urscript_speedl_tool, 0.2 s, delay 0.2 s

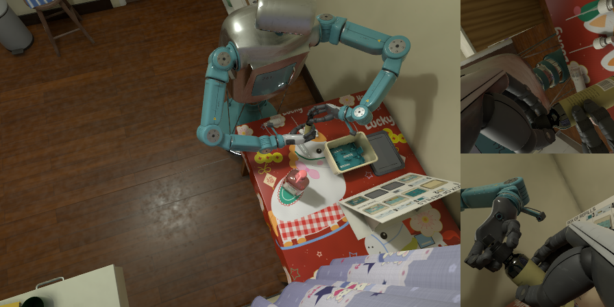R 399 1206 625, 70 14 69, 68 -41 -60, 29, tips 17 24 125, 20 68 126, 4 68 125. L 402 1159 651, -87 47 -15, -4 -36 -93, 18, tips 15 -29 124, 21 -63 125, 4 -62 126. Base. Camera 2061, 3 93 38, 100 -3 0

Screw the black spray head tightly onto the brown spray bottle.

speedl(in_tool([-0.003, 0.004, -0.002, 0.47, 0.00, -0.01]), a=5) # right
rq_move(216) # right
set_thumb([0.000, 0.000, 0.000]) # right
set_index([0.000, 0.000, 0.000]) # right
set_middle([0.000, 0.000, 0.000]) # right
speedl(in_tool([0.000, 0.002, -0.002, 0.66, 0.01, 0.22]), a=5) # left
rq_move(246) # left
set_thumb([0.000, 0.000, 0.000]) # left
set_index([0.000, 0.000, 0.000]) # left
set_middle([0.000, 0.000, 0.000]) # left
set_base([0.000, 0.000, 0.00])
